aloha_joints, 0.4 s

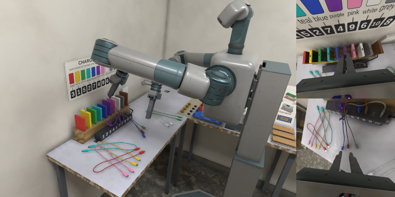R joints 81 32 -101 123 -106 59 81, 466 -5 116, 0 39 -92, 21 -90 -38, 29. L joints 104 20 -114 99 -111 64 -92, 716 54 222, 48 -1 -88, 0 -100 1, 7. Torso joints 765. Base. Camera -51 961 733, 44 -80 -41, -86 -50 6
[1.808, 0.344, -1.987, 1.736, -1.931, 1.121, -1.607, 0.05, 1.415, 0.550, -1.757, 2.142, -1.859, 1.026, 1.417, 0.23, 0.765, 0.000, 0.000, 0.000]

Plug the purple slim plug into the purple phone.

[1.783, 0.322, -1.996, 1.655, -1.947, 1.099, -1.648, 0.00, 1.383, 0.187, -1.763, 2.056, -1.867, 1.399, 2.298, 0.32, 0.766, 0.000, 0.000, 0.000]
